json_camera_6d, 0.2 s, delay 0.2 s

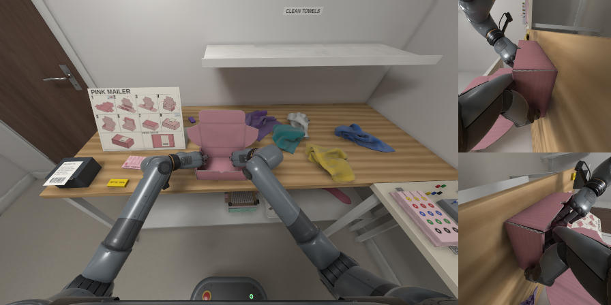R 64 27 706, 18 -11 98, -97 15 19, 34, tips 17 22 123, 26 74 124, 6 70 124, -13 40 65. L -136 33 714, 12 -11 99, -98 11 14, 5, tips 14 -37 122, 25 -58 124, 6 -59 125, -14 -43 56. Base. Head 0 46. Camera 563, 0 -70 -72
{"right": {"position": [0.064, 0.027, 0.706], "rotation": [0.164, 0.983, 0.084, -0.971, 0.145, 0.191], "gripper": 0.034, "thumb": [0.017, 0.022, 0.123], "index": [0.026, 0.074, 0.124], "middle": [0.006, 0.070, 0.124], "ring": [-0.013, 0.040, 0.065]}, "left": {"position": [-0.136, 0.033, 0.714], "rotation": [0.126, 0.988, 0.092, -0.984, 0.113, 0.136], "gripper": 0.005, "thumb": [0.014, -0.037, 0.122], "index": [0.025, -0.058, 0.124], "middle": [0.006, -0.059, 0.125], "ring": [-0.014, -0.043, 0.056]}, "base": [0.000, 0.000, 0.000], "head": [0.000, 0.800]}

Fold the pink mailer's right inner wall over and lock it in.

{"right": {"position": [0.066, 0.031, 0.712], "rotation": [0.268, 0.962, 0.050, -0.927, 0.243, 0.287], "gripper": 0.013, "thumb": [0.017, 0.028, 0.123], "index": [0.026, 0.069, 0.124], "middle": [0.006, 0.065, 0.124], "ring": [-0.013, 0.040, 0.063]}, "left": {"position": [-0.137, 0.037, 0.720], "rotation": [0.124, 0.988, 0.093, -0.985, 0.111, 0.135], "gripper": 0.000, "thumb": [0.017, -0.046, 0.119], "index": [0.024, -0.057, 0.123], "middle": [0.006, -0.051, 0.122], "ring": [-0.013, -0.043, 0.057]}, "base": [0.000, 0.000, 0.000], "head": [-0.002, 0.801]}
